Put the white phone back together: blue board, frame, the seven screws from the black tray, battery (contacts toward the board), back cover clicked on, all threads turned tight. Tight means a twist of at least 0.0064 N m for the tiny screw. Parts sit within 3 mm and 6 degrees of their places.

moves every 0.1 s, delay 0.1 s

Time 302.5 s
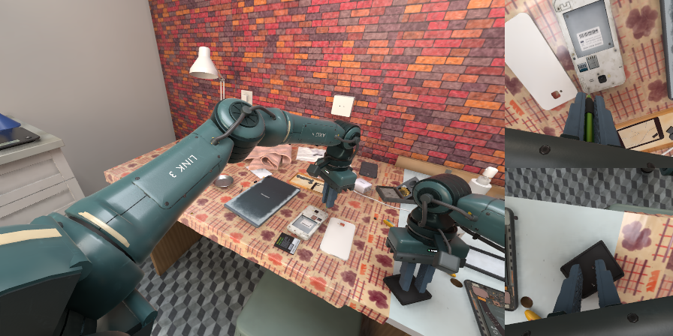C530 R584609313503598483403507522018e608553252 L557603371500600500471500596010e494531333 E535530

R500500501502519497500
R500501501502519497500
R500501501502519497500
R500501501502519497500
R500500501502519498500
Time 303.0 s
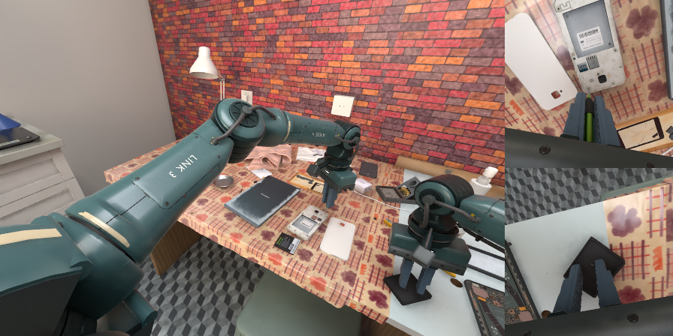C530 R584609314503599485417511554018e609553251 L557603371500600500471500596010e494531333 E535530

R500501501502519498500
R500501501502519498500
R500501501502519498500
R500500501502519498500
R499500501502519498500
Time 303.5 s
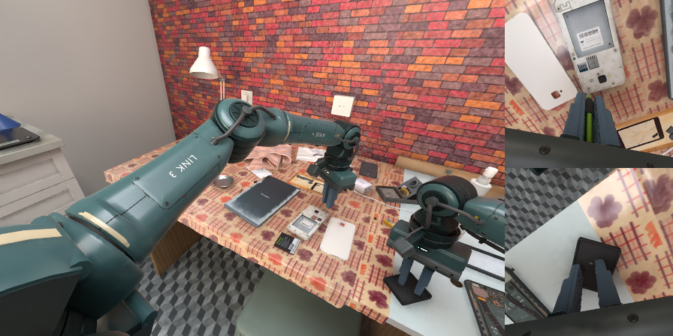C530 R584609314502599488444511582018e609554250 L557603371500600500471500596010e494531333 E535530

R499500501502519498500
R500500501501519498500
R500500502501519498500
R500501502502519498500
R500501501502519499500
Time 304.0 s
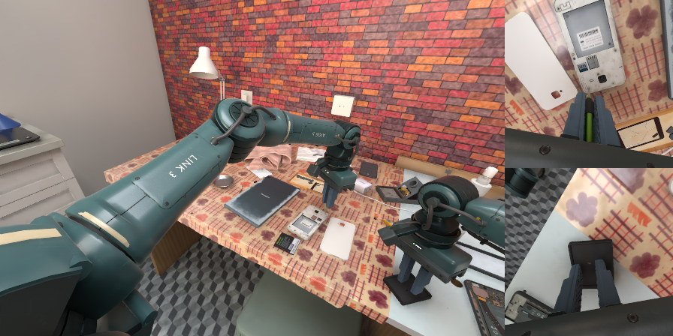C530 R584609315502600491476510596018e610554250 L557603371500600500471500596010e494531333 E535530

R500500501502520499500
R500500501502520499500
R500501501502519498500
R500501501502519499500
R500501501501519499500
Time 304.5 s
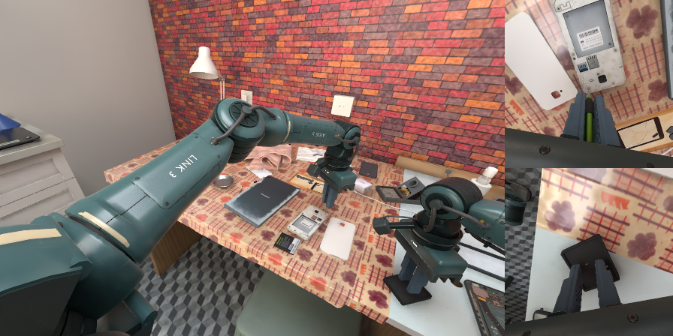C530 R583609315501600494511506599018e610555249 L557603371500600500471500596010e494531333 E535530

R501500501501519499500
R500500501502519499500
R500500501502519499500
R500501501502519500500
R499501501501519500500
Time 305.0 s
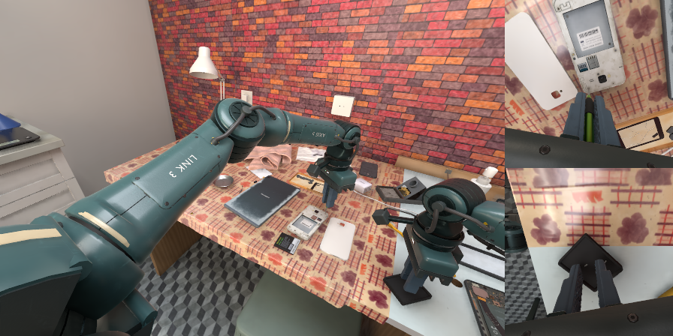C530 R584609315501600496544503590018e611556248 L557603371500600500471500596010e494531333 E535530

R500500501501519500500
R500500501502519499500
R500500501502520499500
R500501501501520500500
R500500501501519500500
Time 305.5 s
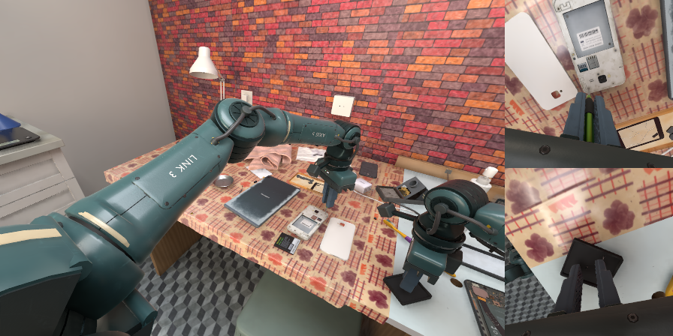C530 R583609316500600498573501568018e611557247 L557603371500600500471500596010e494531333 E535530

R500500501502519500500
R500500501502519500500
R500501501501519500500
R500501501501519501500
R499501501501520501500
